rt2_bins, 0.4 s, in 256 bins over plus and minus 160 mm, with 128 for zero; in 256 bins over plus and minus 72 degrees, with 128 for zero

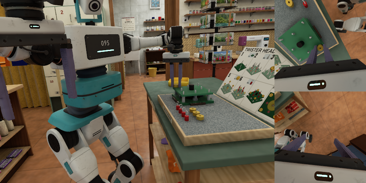R 330 -386 218, 0 0 -100, 0 -100 0, 128. L 353 281 100, 0 0 -100, -97 -24 0, 26. Base. Camera 707 -564 333, -56 78 -28, 82 57 -6

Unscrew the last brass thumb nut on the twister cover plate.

0 128 128 128 128 128 128 0 129 128 128 128 128 220 255 128 128 128
